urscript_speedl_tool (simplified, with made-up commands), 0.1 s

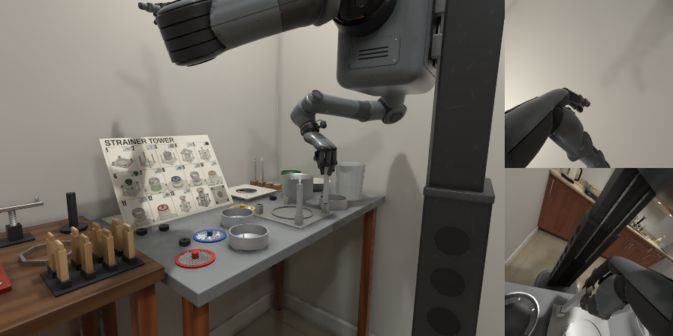R 243 158 958, 4 100 0, 41 -1 -91, 0, tips 17 35 123, 25 58 124, 6 45 64, -14 43 56. L -295 -320 907, -100 -4 2, -2 8 -100, 96, tips 17 13 122, 29 -106 123, 6 -107 125, -18 -107 121. Base. Camera 312, 0 15 99, 100 0 0

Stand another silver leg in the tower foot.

right: speedl(in_tool([-0.001, -0.001, 0.012, 0.00, 0.00, 0.00]), a=5)
right: rq_move(255)
right: set_thumb([0.000, 0.000, 0.000])
right: set_index([0.000, 0.000, 0.000])
right: set_middle([0.000, 0.000, 0.000])
right: set_ring([0.000, 0.000, 0.000])
left: speedl(in_tool([0.000, 0.000, 0.000, 0.00, 0.00, 0.00]), a=5)
left: rq_move(0)
left: set_thumb([0.000, 0.000, 0.000])
left: set_index([0.000, 0.000, 0.000])
left: set_middle([0.000, 0.000, 0.000])
left: set_ring([0.000, 0.000, 0.000])
set_base([0.000, 0.000, 0.00])
